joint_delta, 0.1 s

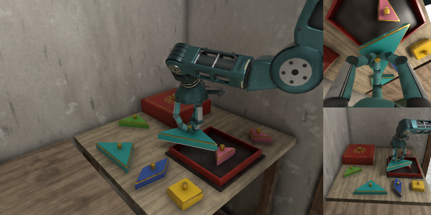R joints -40 5 89 -39 -92 -93, 379 166 111, 0 3 -100, -66 75 3, 9, tips 0 -12 152, 12 7 152, -10 6 152. Torso joints 840. Base. Camera -234 416 489, 88 -23 -42, -27 -96 -3

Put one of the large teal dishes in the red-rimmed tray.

R493486510504439579491t500515491i481489487m520488486 B500500500
